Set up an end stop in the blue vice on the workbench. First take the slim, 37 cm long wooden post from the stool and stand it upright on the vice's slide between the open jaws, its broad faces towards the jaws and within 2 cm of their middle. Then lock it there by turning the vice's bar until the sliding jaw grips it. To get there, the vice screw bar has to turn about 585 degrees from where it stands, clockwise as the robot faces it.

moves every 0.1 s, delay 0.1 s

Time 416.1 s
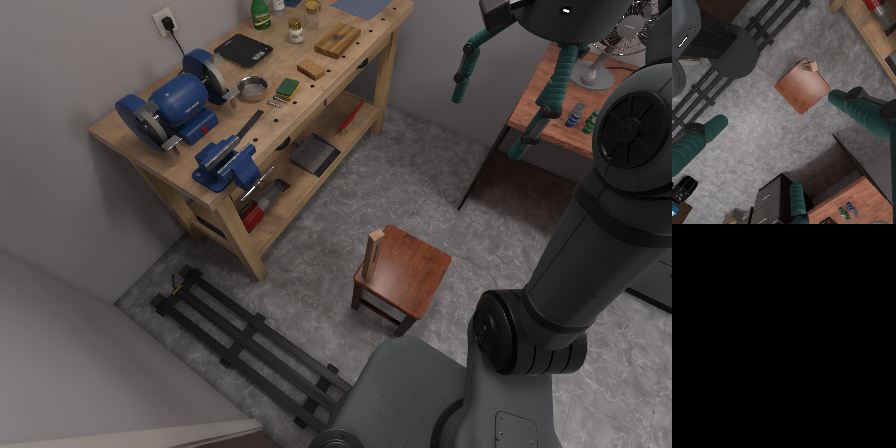C560 R562581343499600500416499554128e565539293

hold
R500503501500501500500
R499508502500503500497
R497517504500507500500
R494526506500511500493
R492534508501514500500
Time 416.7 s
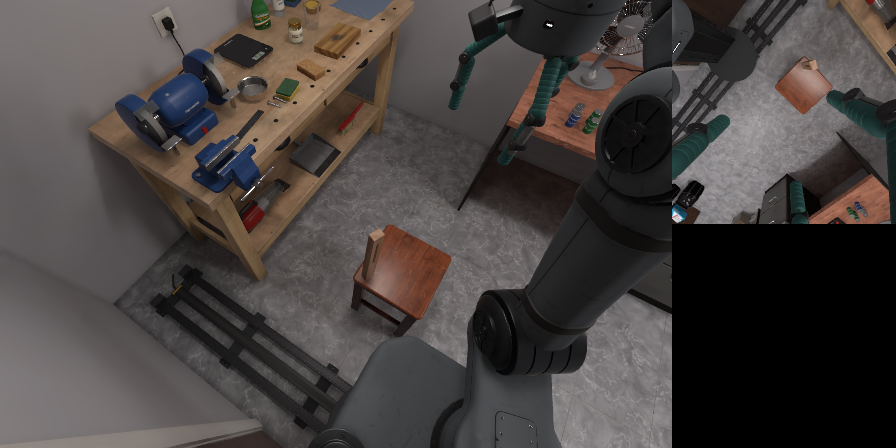C560 R561589344499600499422500563122e564538291

R491540510501517500496
R491543511501518500500
R491543511501518500496
R491543511501518500500
R491543510501518500496
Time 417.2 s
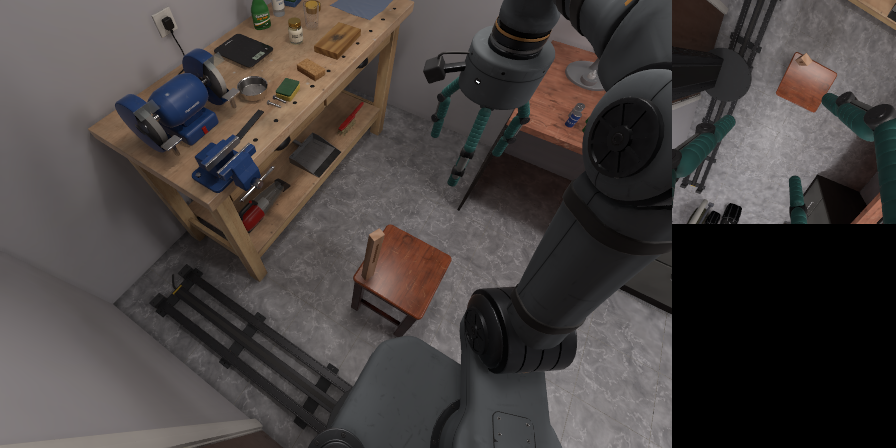C560 R556612350500600499447501585114e561538292

R491543510502518500500
R491543511502518500496
R491543511501518500500
R491544511501518500496
R491544511501518500500
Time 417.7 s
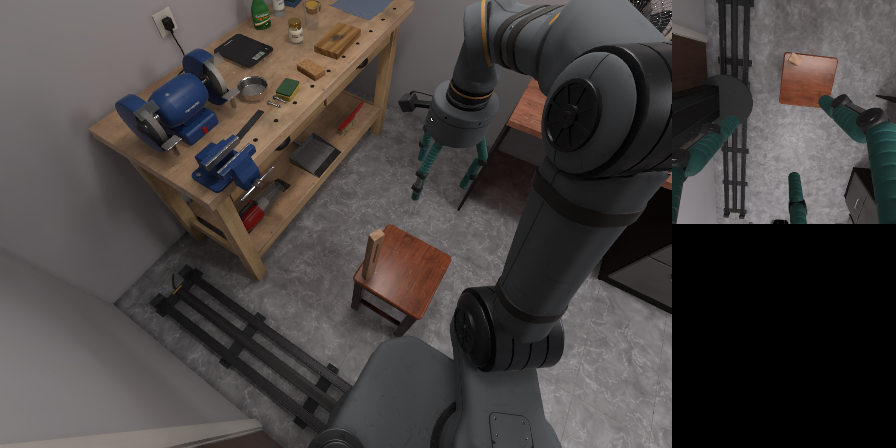C560 R551636356500600499480501598104e556541301

R491543510501518500497
R491543510502518500500
R491544510502518500496
R491544510501518500500
R491544511501518500496
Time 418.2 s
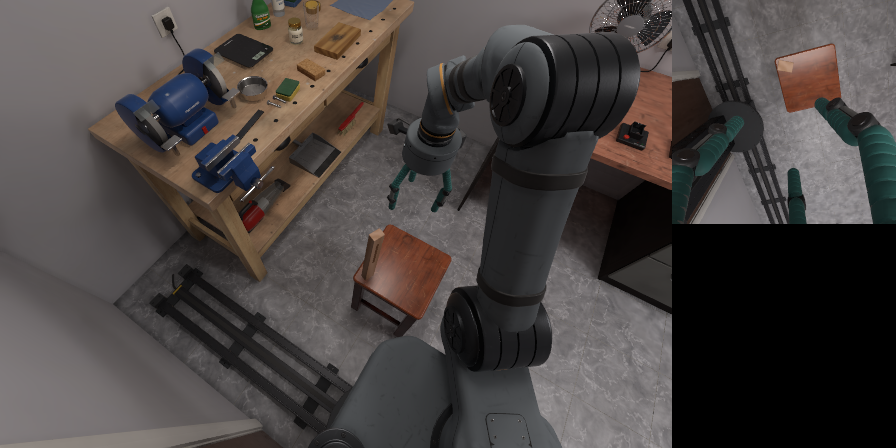C560 R546660361500600499515501599097e551549316

R491543511501518500500
R491543511501518500496
R491544511501518500500
R491544511501518500497
R491544511501518500500
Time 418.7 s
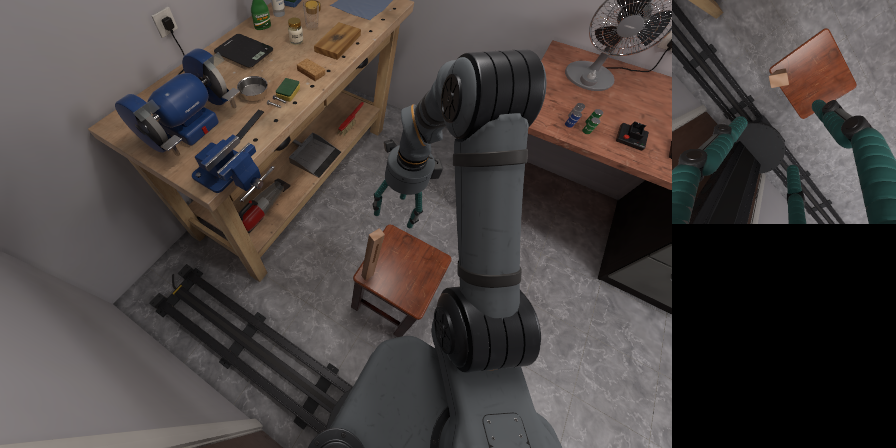C560 R541685367500600499548501588088e546564332

R491544511502518500496
R491544511502518500500
R491543510501518500497
R492541510501517500500
R492537509501514500500
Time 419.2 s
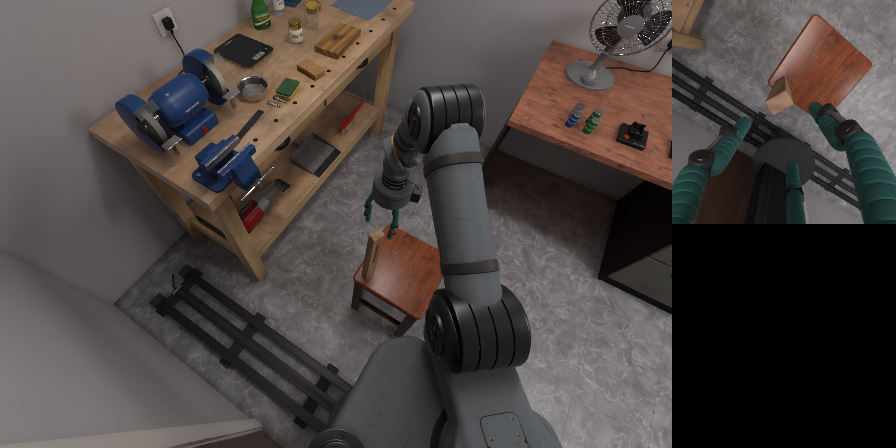C560 R536708372500600499575501566081e541584342

R494528507501511500500
R497518505501508500500
R499510503501504500500
hold
hold
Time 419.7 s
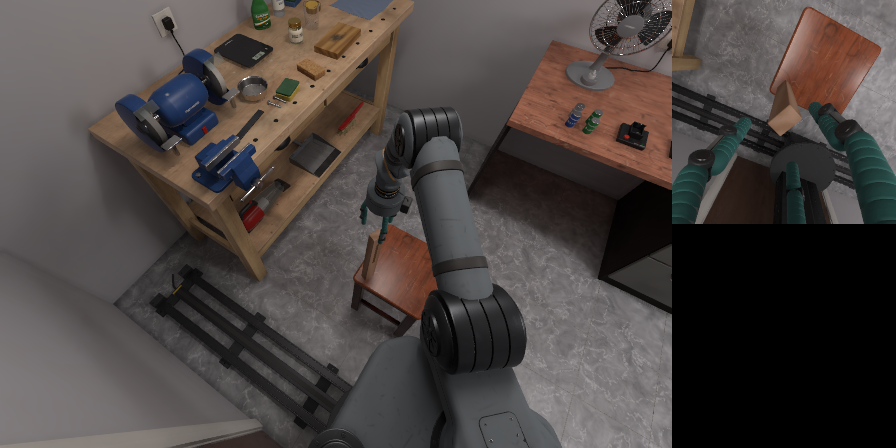C560 R534717374500600500583500556081e539593345

hold
R500503500500500500497
R500508500500501500495
R501516500
R502523500501501500495
R502529501
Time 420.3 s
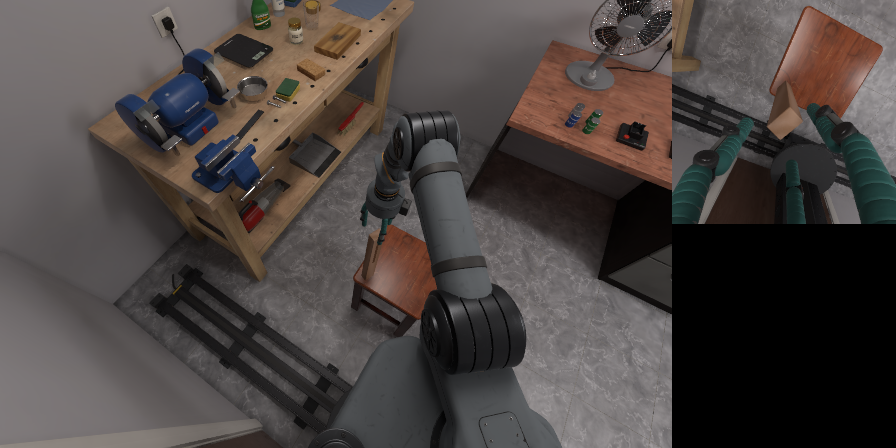C560 R534723374500600500583500556075e539599346

R502533501500501500492
R501536500
R500536500501500500492
R500532500
R500527500501500500497
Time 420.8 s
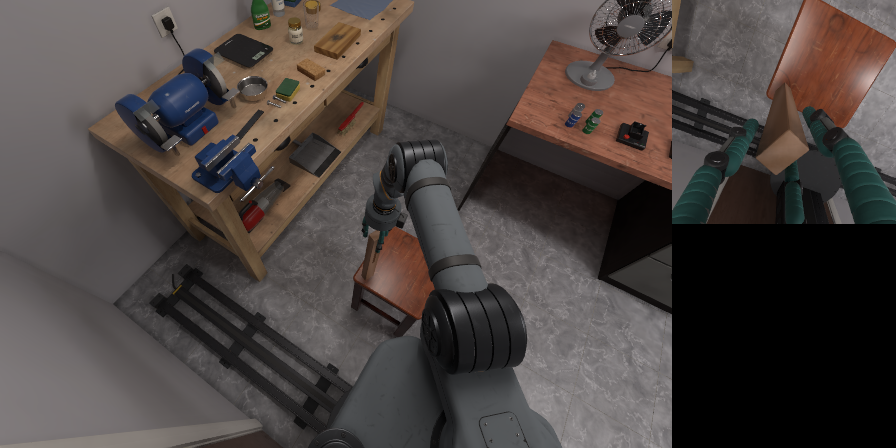C560 R535741374500600499584500555060e539617346

R500519500
R500511500
R500505501
hold
hold
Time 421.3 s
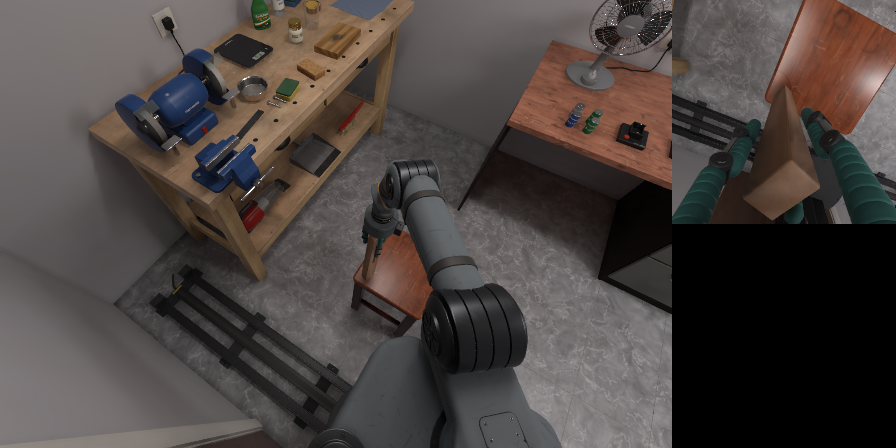C560 R535749374500600500584500555058e540624345

R500500500500500500461
hold
hold
hold
hold
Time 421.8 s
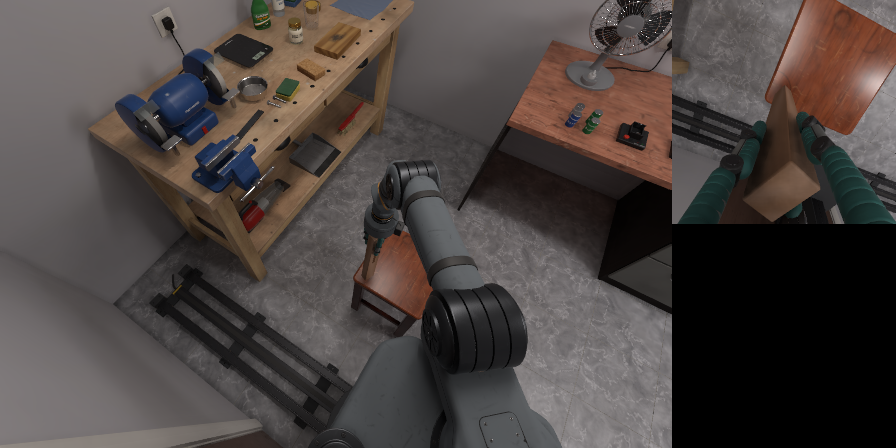C560 R535749375500600500584500555037e540624345

hold
hold
hold
hold
hold
R499497500
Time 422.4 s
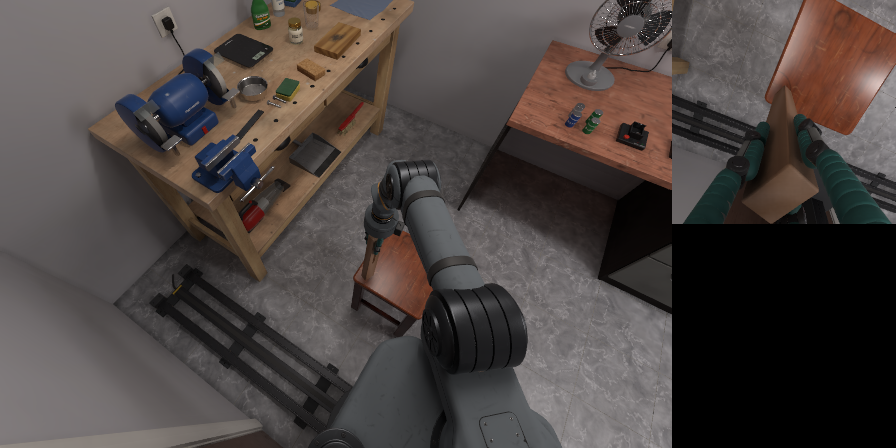C560 R535749375500600500584500555036e540624345

R499493500
R500486500
R500481500500501500500
R499474500500504500500
R498470498500507500500
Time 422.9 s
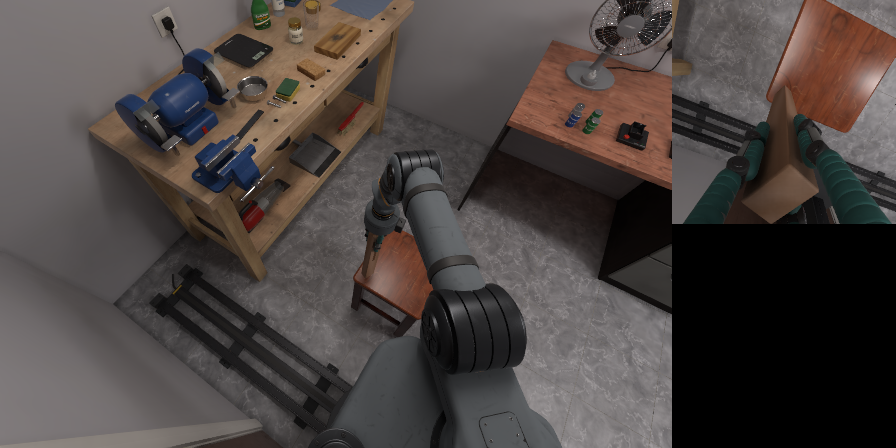C560 R535741374500600501585500552036e539615346

R497468498500510500500
R496467497499513500500
R494467497499516500500
R494468497499518500500
R494471497499516500500
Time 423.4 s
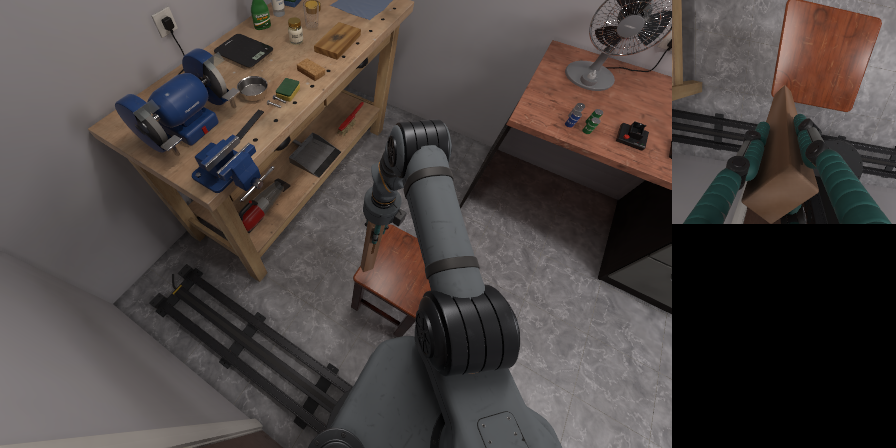C560 R532723373500600501596500528036e537597345

R495474497499514500500
R495475498500514500500e490482489
R495475498500514500500e485486481
R494475496500514499500e482491474
R495474497500514499500e482498469
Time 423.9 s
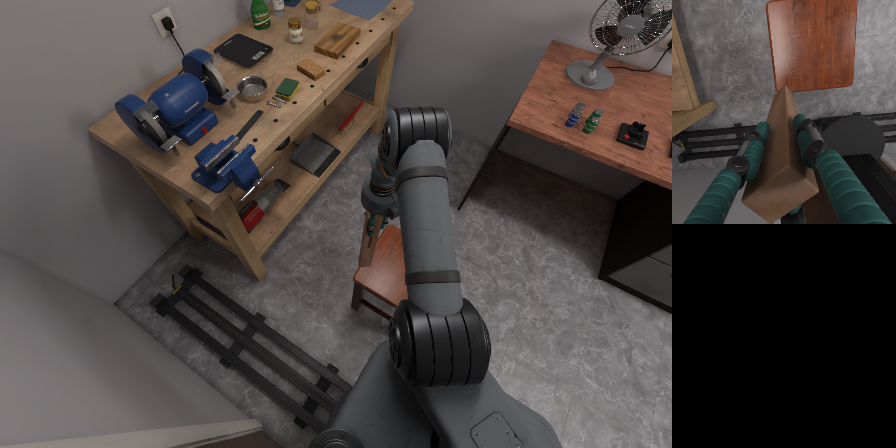C560 R529709372499600500600501501036e531587337

R496474498500515499500e482504464
R497475497500515499500e483515461
R498481497500510499500e488516470
R499491498501504499500
hold
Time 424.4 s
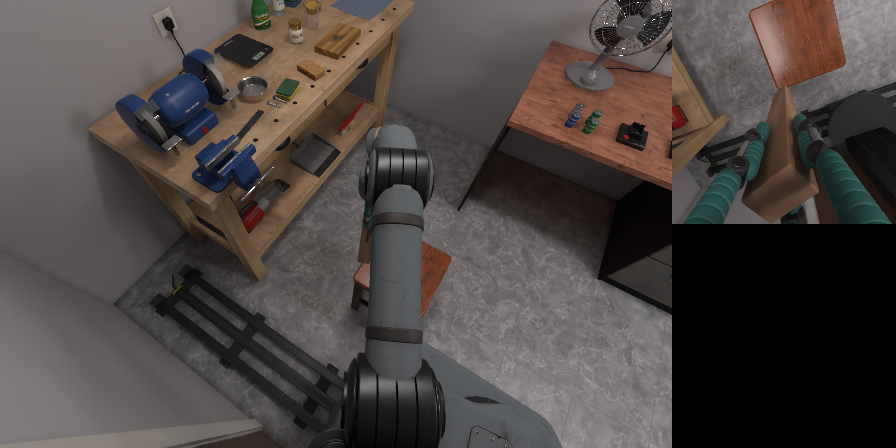C560 R528698371500600500598500480036e525592322

R501501502
hold
hold
hold
hold
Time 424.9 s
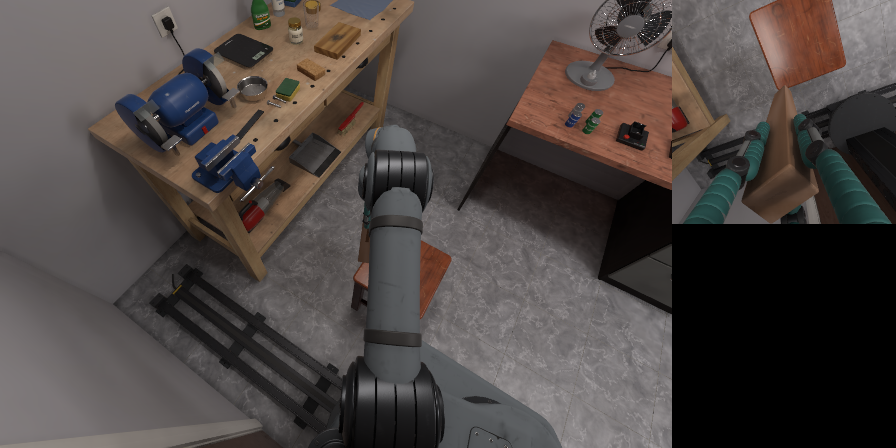C560 R527698371500600500598500480036e524592322

R500496500e500496500
R500488500e500489500
R500480500e500481500
R500477500e500477500
R500478500e500478500
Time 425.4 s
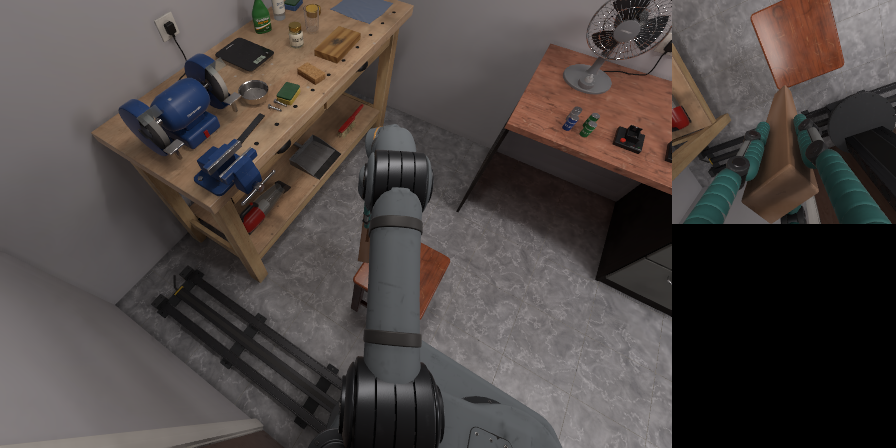C560 R527698371500600500598500480036e524592322

R500481500e500481500
R500488500e500488500
hold
hold
hold
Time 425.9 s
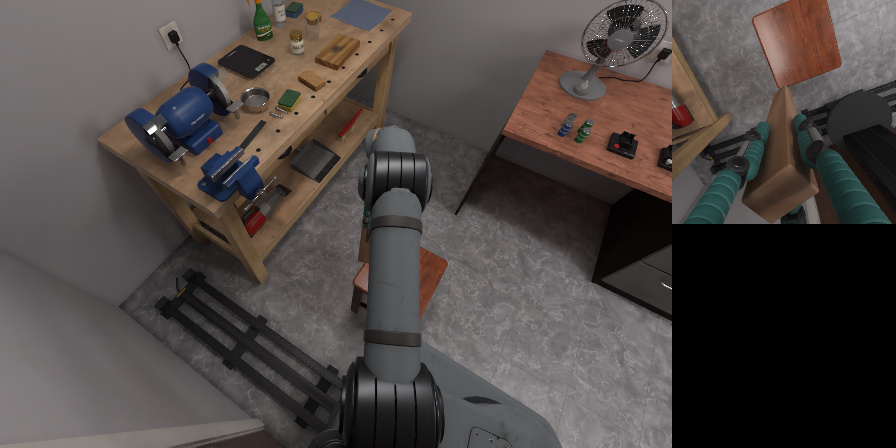C560 R527699371500600500598500480036e524592322

hold
hold
B500503500
B500511500
B500522500
B500534500
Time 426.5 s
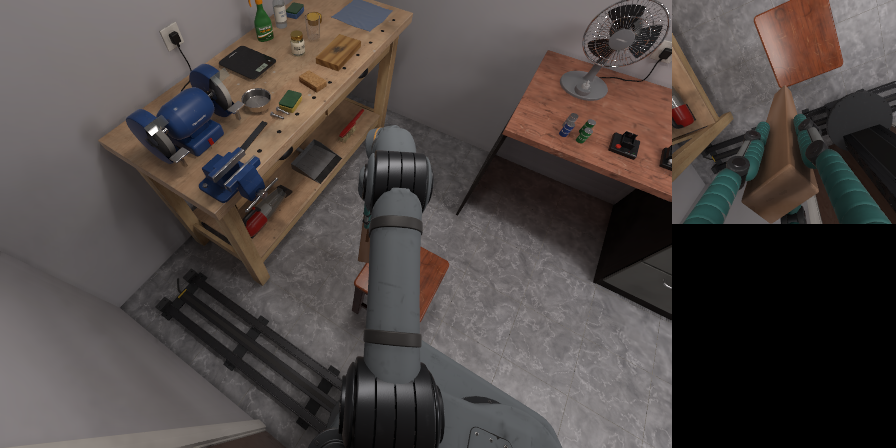C560 R527698371499600500598501480036e523592322

B500545499
B500553499
B499559499
B499562500
B500564500
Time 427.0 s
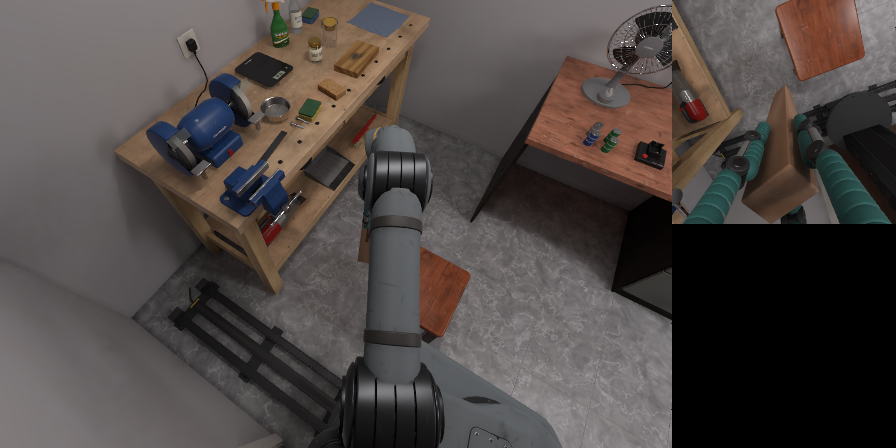C560 R527699371500600500598500480036e527592320

B500563499
B500561499
B500555500
B499548500
B499539499
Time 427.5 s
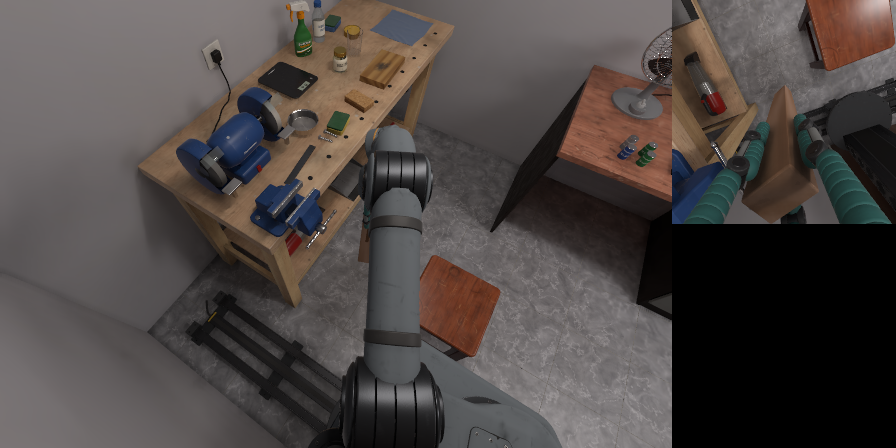C560 R528699370500600500598500480036e525592321

B500529499
B500518500
hold
B500501500
R502498498
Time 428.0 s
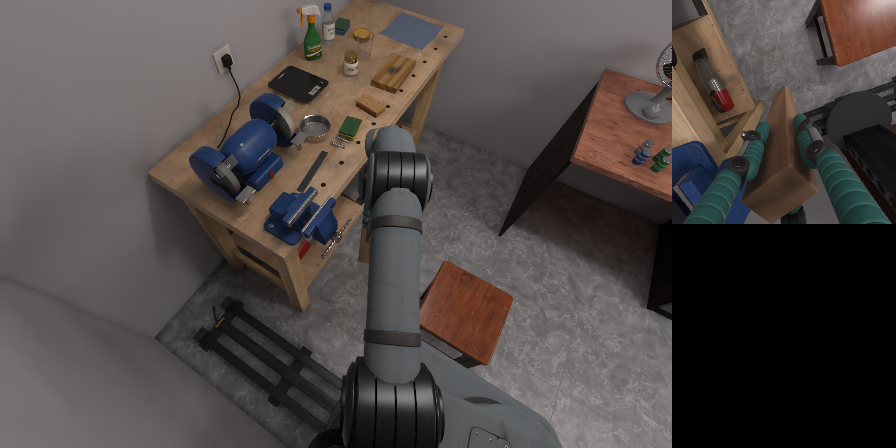C560 R528699371500600500598500480036e524592321

B500502500
B500504500
B500506500
B500507500
B500507500
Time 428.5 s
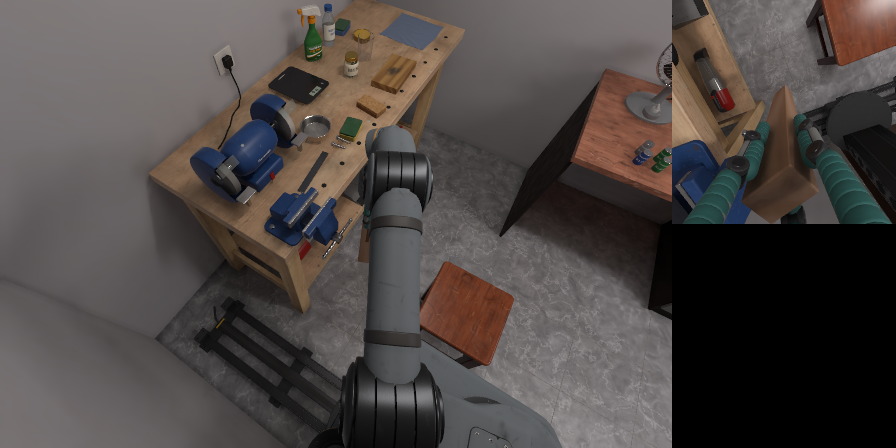C560 R528699370500600500598500480036e524592321

B500507500
B500508500
B500509500
B500509500
B500509500
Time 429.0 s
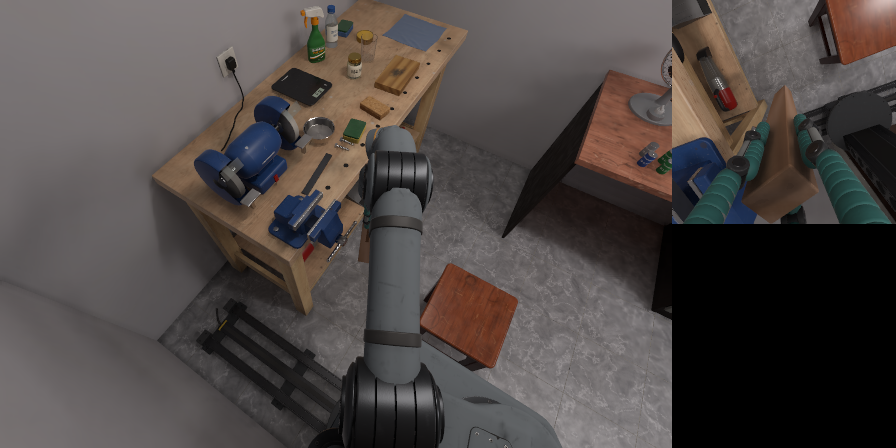C560 R528699370500600500598500480036e525592321

B500510500
B500510500
B500510500
B500511500
B500511500
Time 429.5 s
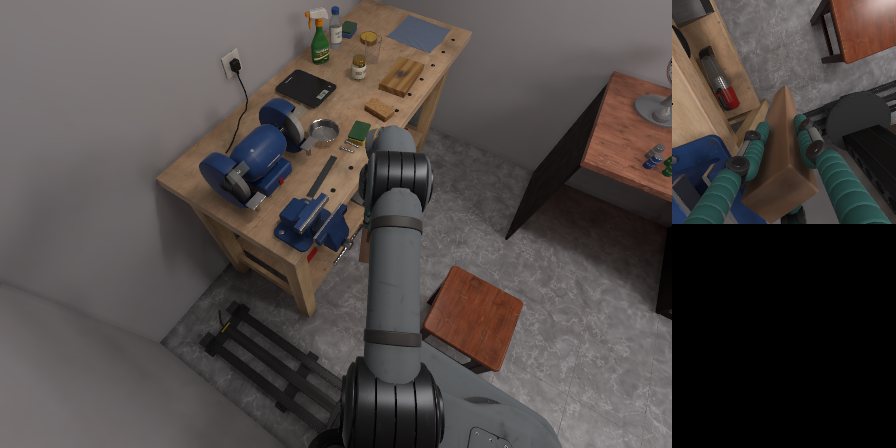C560 R528699370501600500598499480036e524592322

B500511500
B500510500
B500510500
B500509500
B500509500
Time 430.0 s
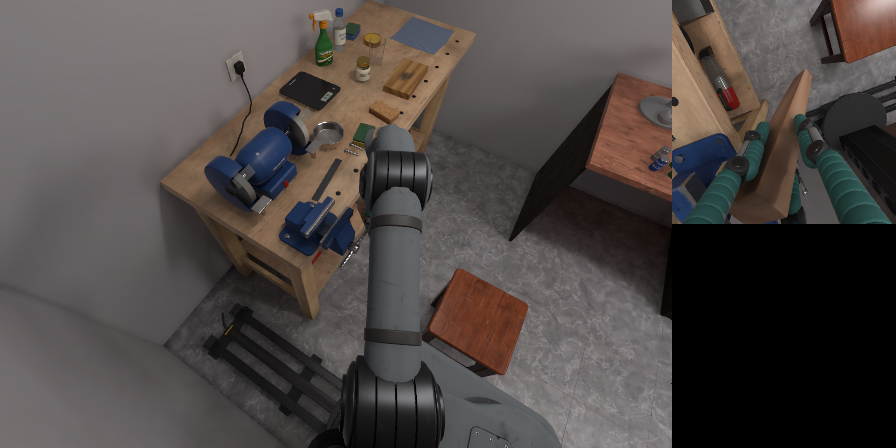C560 R529698370502600499598498480036e524592322

B500509500
B499508500
B499507500
B501506500
B501505500
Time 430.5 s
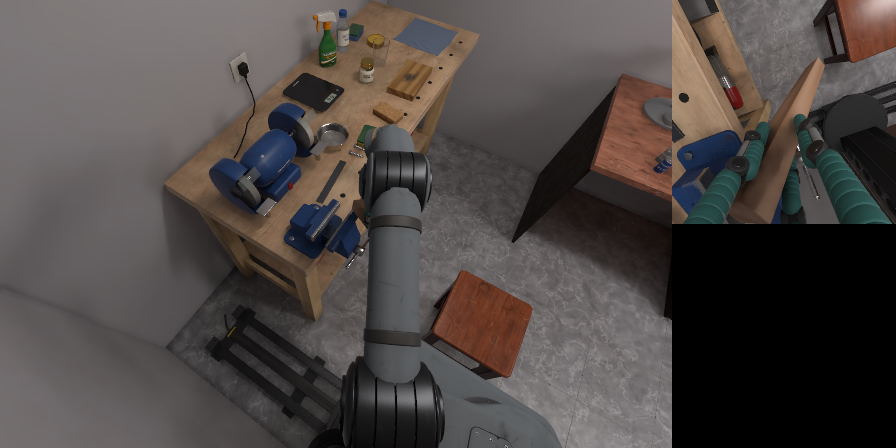C560 R529698371502600500598498480036e524592322

B499504500
B499503500
B500503500
hold
hold
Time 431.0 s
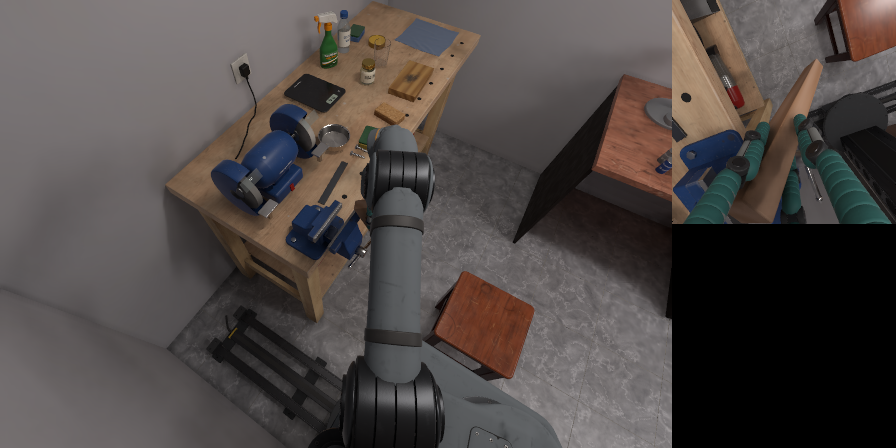C560 R529698370502600499598498480036e524592322

hold
B500502500
B500503500
B500504500
B500504500
B500504500
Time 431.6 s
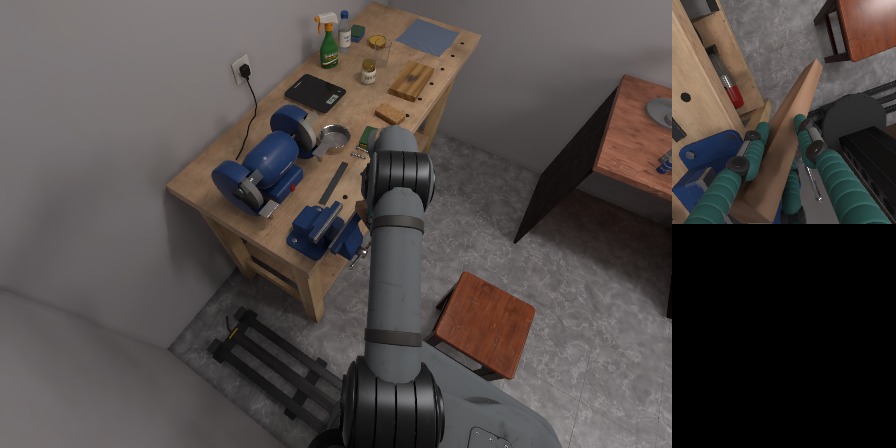C560 R530698370502600499598498481036e524592323

B500505500
B500505501
R487502501 B500505501
R492498501 B500505500
R490499502 B500504499
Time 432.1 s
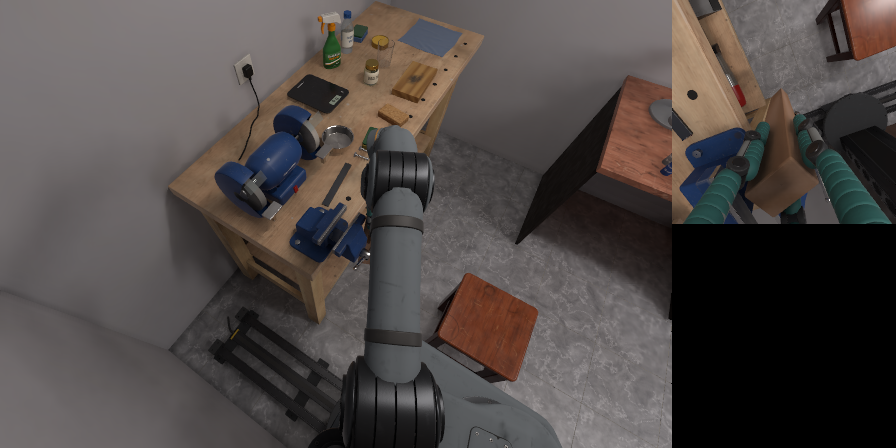C560 R530699370502600499598498480036e524592322

B500503500
R497501501500500500500 B500500500
hold
hold
hold
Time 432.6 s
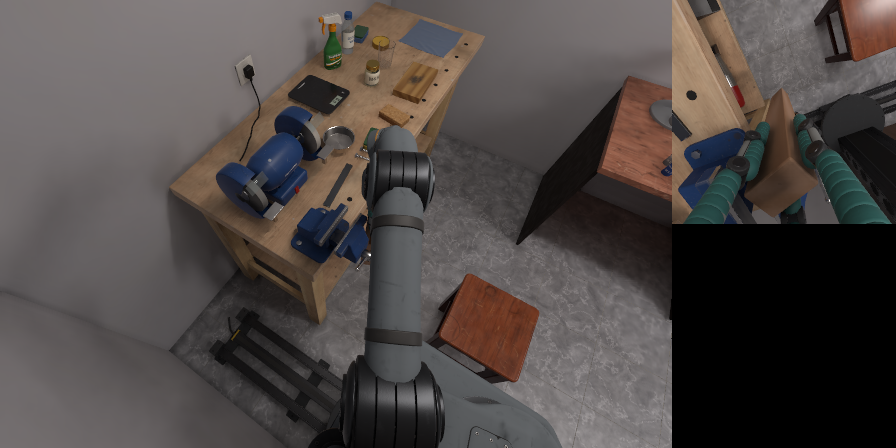C560 R531699370503600499598497480036e525592322

hold
hold
hold
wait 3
R499500500500500500500
hold
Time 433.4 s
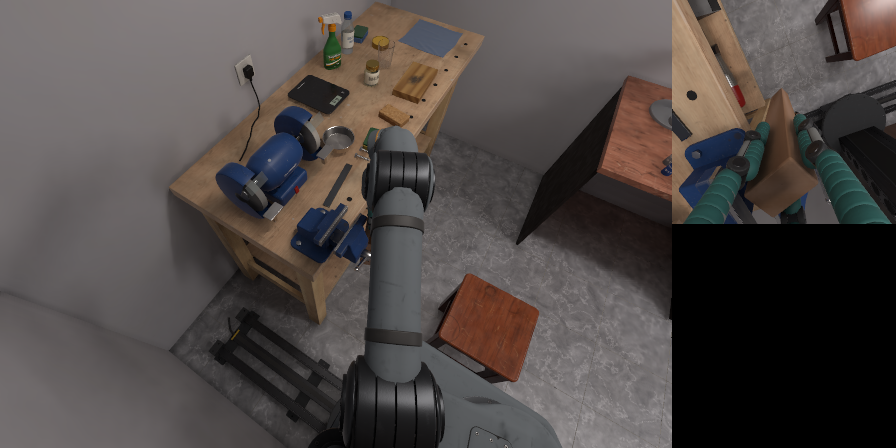C560 R531699370503600499598497480036e525592322

hold
hold
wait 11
R501499502
R503498504
R505496507
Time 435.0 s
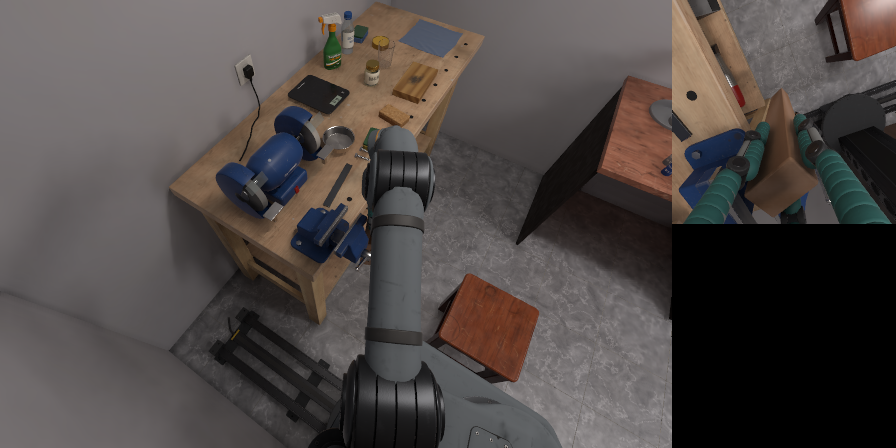C560 R531699370503600499598497480036e526593322

R505497505
hold
R500498500
hold
hold
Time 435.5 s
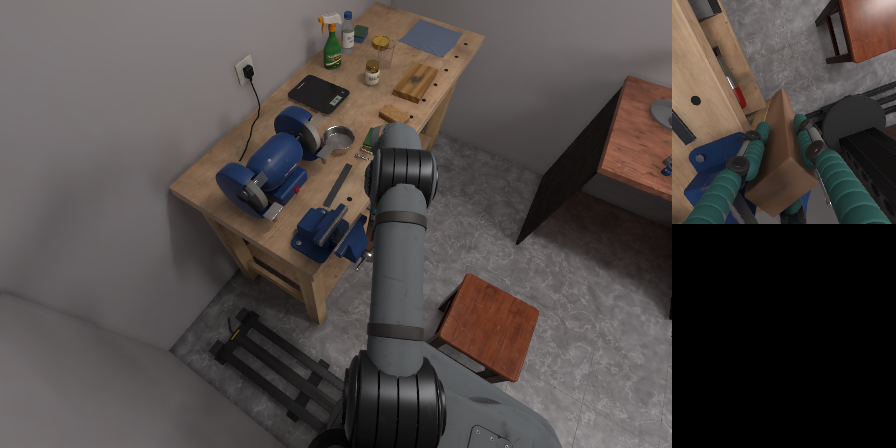C560 R532698372503600499598497480036e526592323

R502498502
R503496504
R505491506
R507487508500499500500
R508479508500498500500
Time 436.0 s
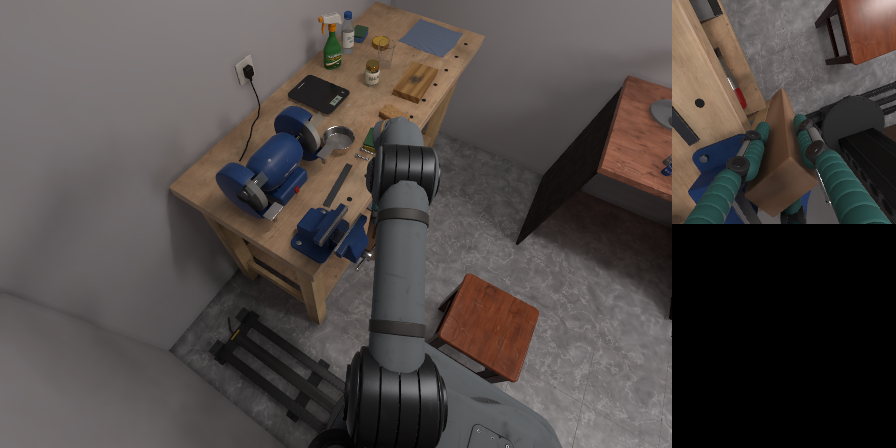C560 R534695374503600499598497481036e528591325

R506472507500496500500
R504462505501493500500
R502456502501490500500
R501449501500486500500
R500447500499484499500
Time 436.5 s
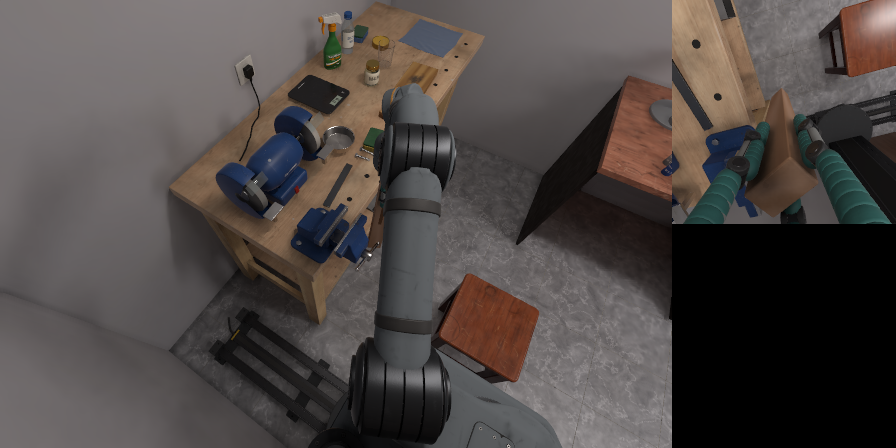C560 R536673377503600500600497497036e529578323

R500446501500483500500
R500446500500482500500
R501445500500482500500
R500444500500482500500
R500445501500482500500
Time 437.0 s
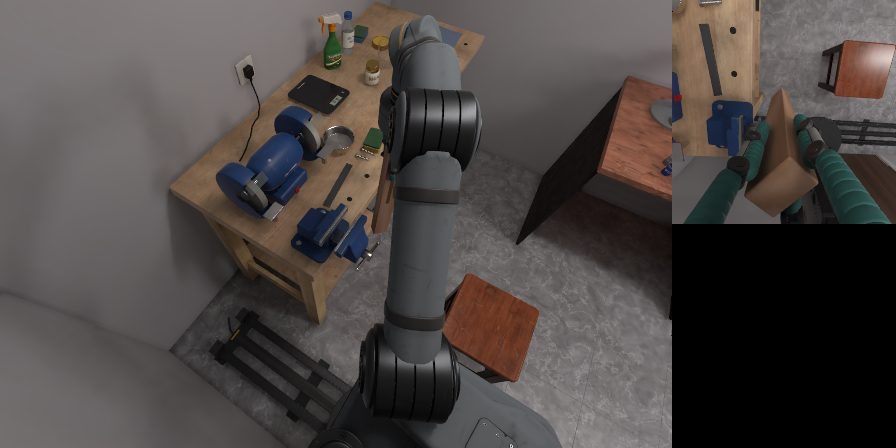C560 R536643377504600500595497531036e530562318

R500448501501483500500
R500468500501490500500
R500488500
hold
hold
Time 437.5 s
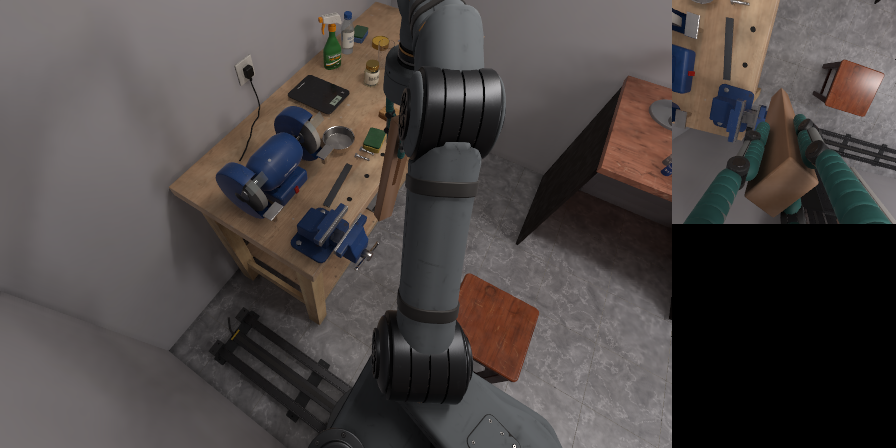C560 R536629377504600502589496546036e532557317

hold
hold
R500494499500499500500
R499488499500497500500
R497480499500494500500
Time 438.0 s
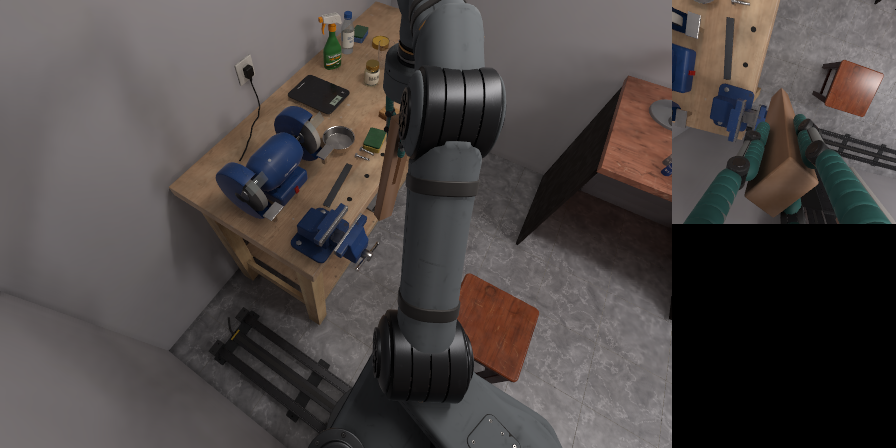C560 R536626377504600502588496548036e532556317

R495473497500491500500
R490471495500489500500
R483473491500487501500
R474480487500487500500
R474488488501490500500
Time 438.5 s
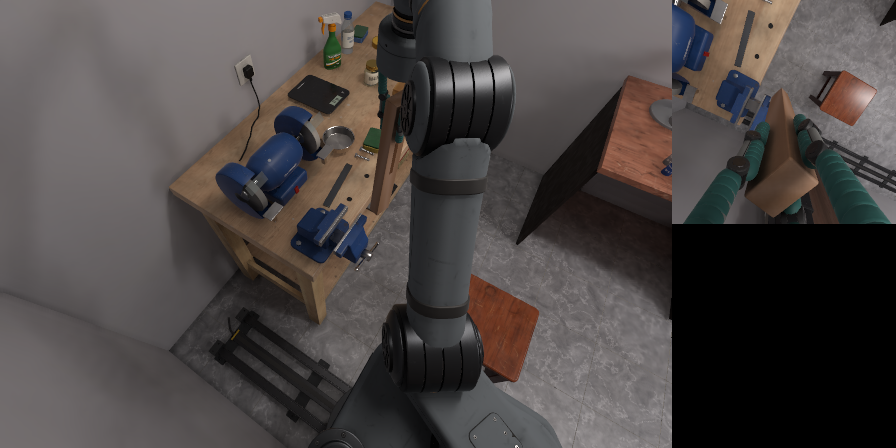C560 R528613373503600503576496565036e530552313

R484496493500495500500
R497499498
hold
R503499501
hold
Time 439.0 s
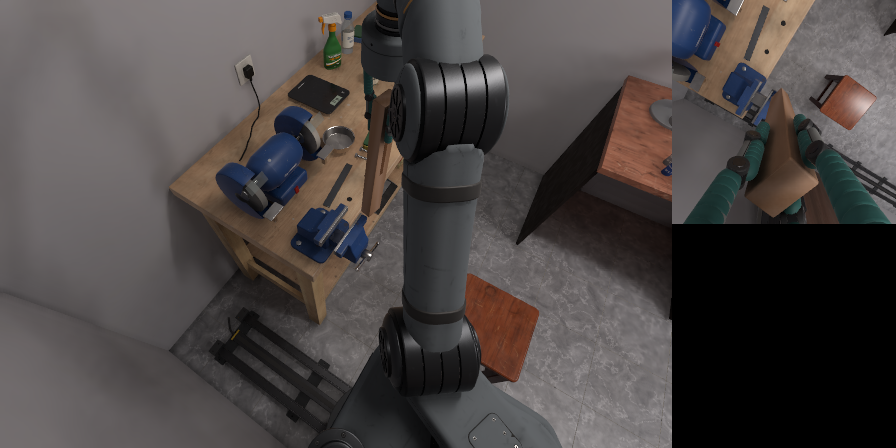C560 R525612371503600503573496569036e528551312

hold
hold
hold
R496499498500498500500
R489498494500496500500
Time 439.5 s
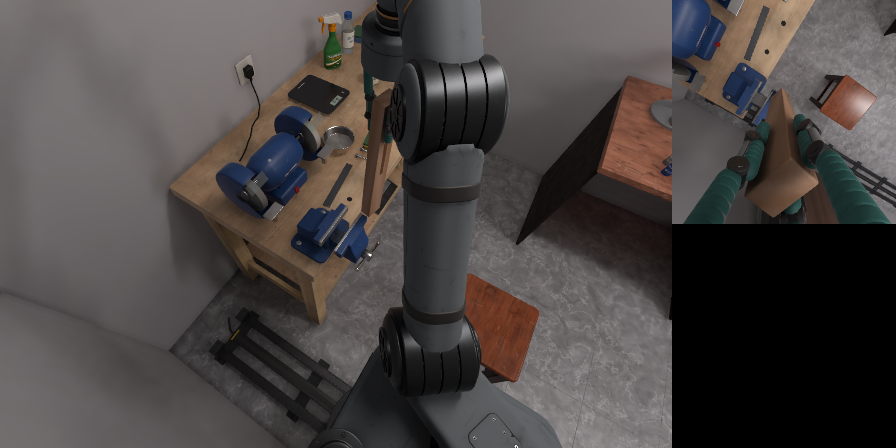C560 R524612371503600503572496569036e528551311

R478497489500493500500
R470497485500491500500
R467497484500489500500
R469497485500489500500
R477497488499492500500
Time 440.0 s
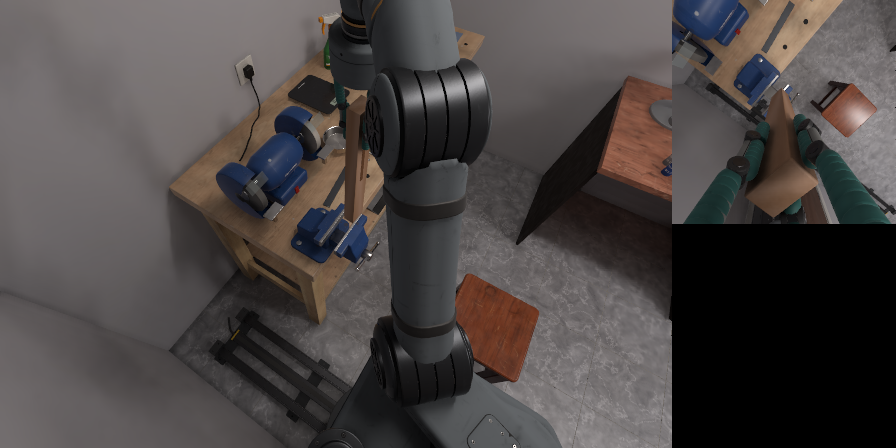C560 R509610363503600504559495581036e521548304

R486498493499495500500
R494499497
hold
hold
hold
R500502500
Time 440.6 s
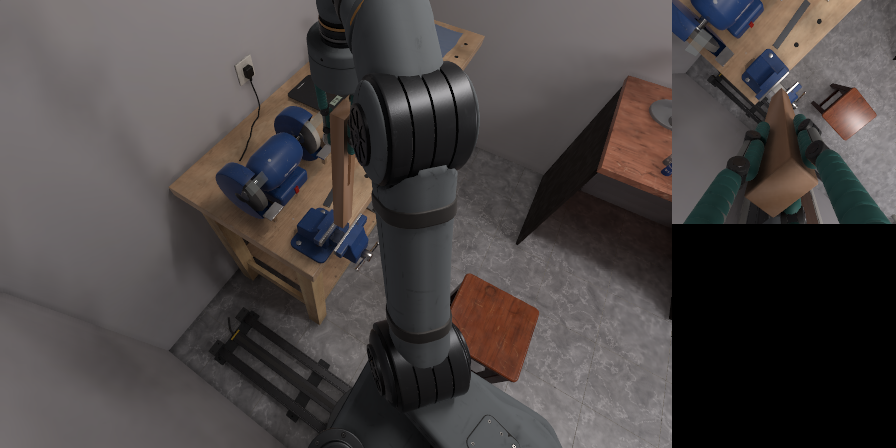C560 R505610361503600503555496583036e519548303

R500508500e500509499
R501515500e500517499
R501517500500500500500e500519499
R500513500e500515499
Re500508499
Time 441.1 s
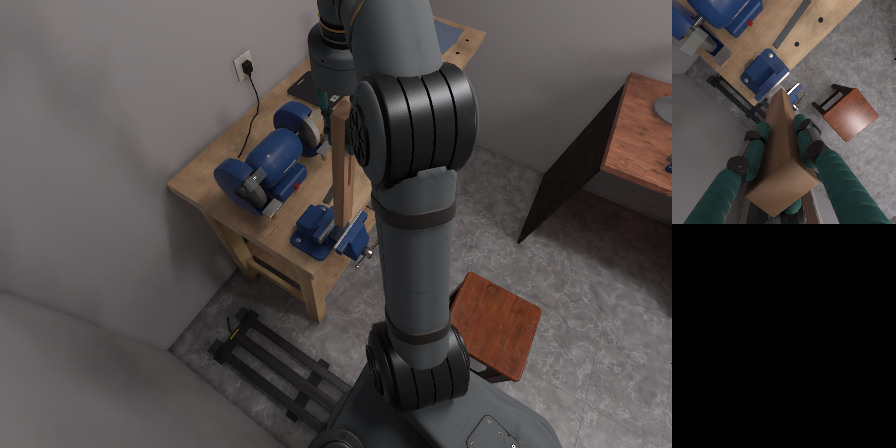C560 R506610361503600503555496583036e518549303

hold
R500499500
hold
R500500500
hold
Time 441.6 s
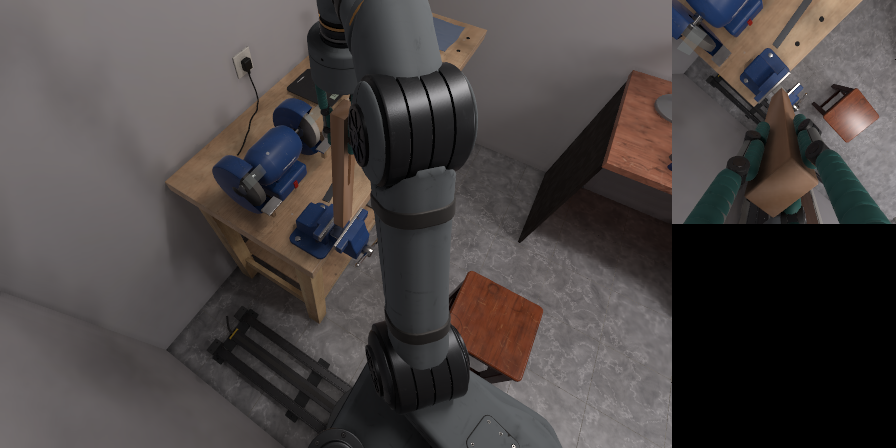C560 R505610361503600503555496583036e518548303

R499500500
R499502501
R498505501501499500500
R498508501
R499513500
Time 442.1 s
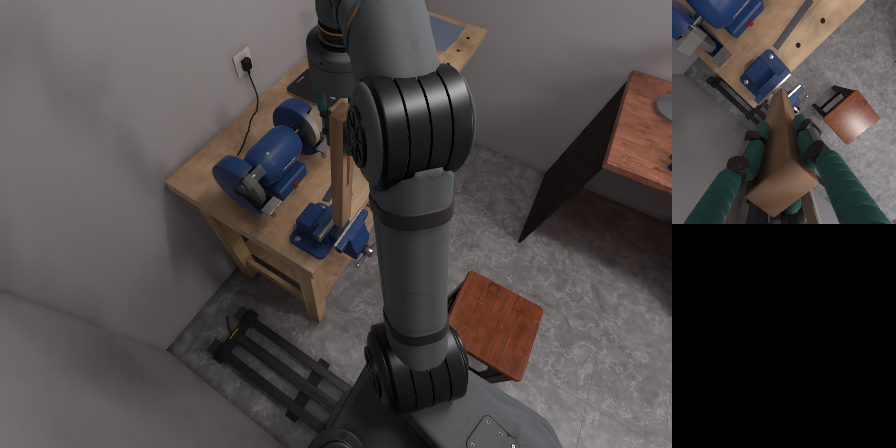C560 R505612362503600504554495584036e518548303

R500517500
R500520500
R500520500
R500520499
R500519499
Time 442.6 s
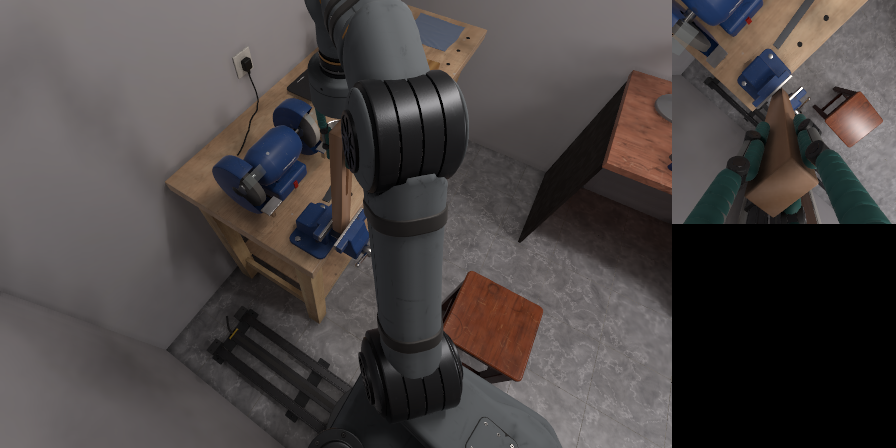C560 R504624362503600504555495584036e516549302

R501513499
R501508500
R500503500
hold
hold
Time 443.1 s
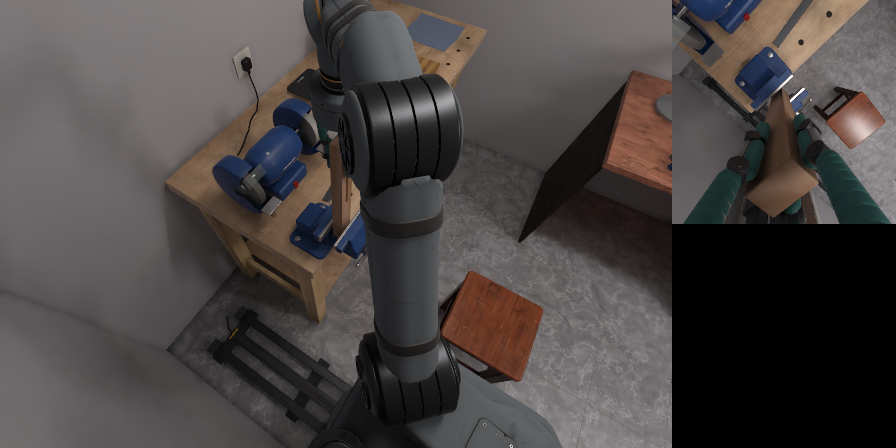C560 R505628362503600504555495584036e516549302

hold
hold
R500502500
R500504500
R500504499
R500504499
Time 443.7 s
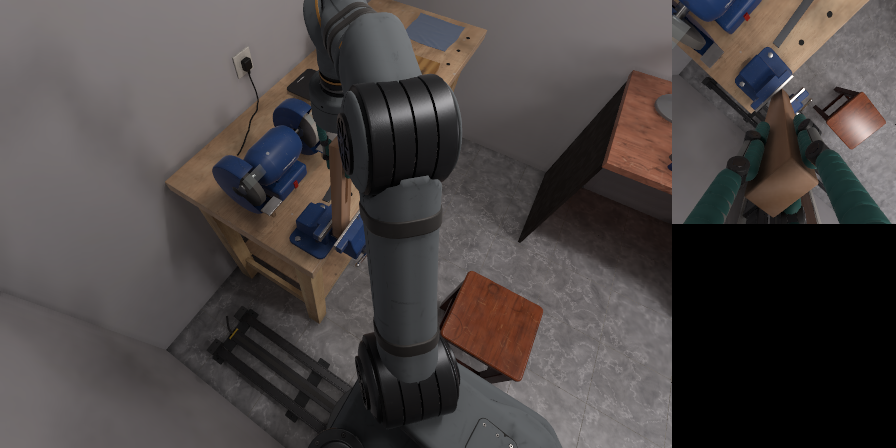C560 R505630362503600504555495584036e516550302

R500504499
R500499500
hold
hold
hold
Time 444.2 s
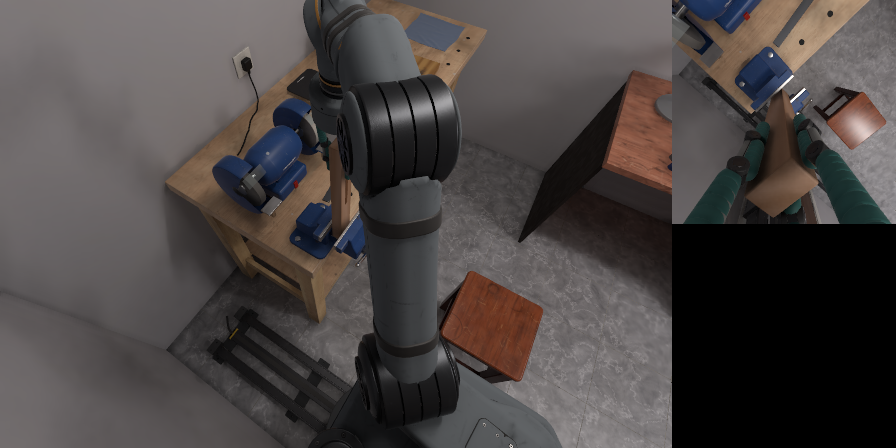C560 R504630362503600504555495584036e516550302

hold
hold
R500500500
R500500500500500500522
hold
hold
